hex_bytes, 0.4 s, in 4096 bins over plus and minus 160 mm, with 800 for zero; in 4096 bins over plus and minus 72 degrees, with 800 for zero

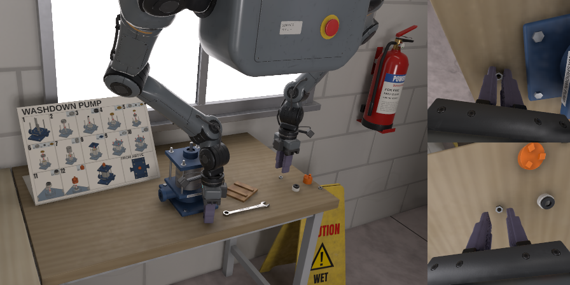R 315 743 1422, 0 100 0, 48 0 -88, 28. L 50 776 1121, 0 100 0, -11 0 99, 13. Base. Camera 1570, 4 42 91, 100 -9 0

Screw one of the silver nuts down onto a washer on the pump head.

800800800800800800B368017FF74E800800800E62800800800
